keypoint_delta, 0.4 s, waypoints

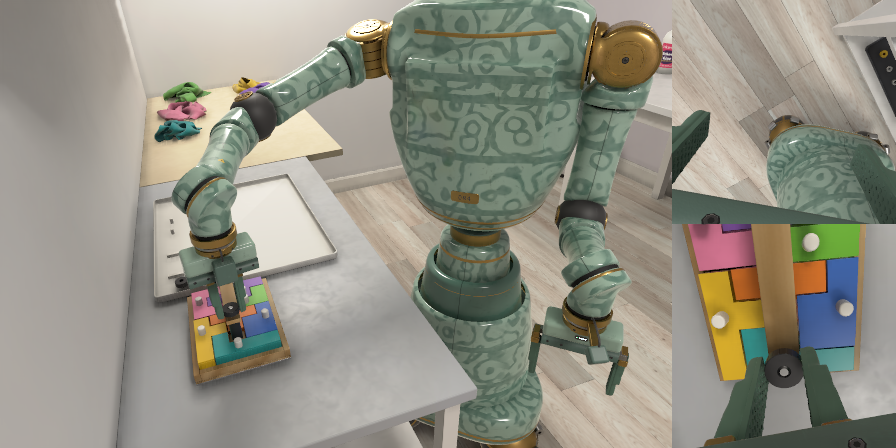R -214 509 617, -1 100 0, 90 1 44, 27. L 356 664 572, 0 100 0, -89 0 45, 110. Base. Camera 1373, -4 51 86, 100 7 0

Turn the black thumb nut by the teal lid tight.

R499501501503500530500499465 L500500500500500500500500500 B500500500
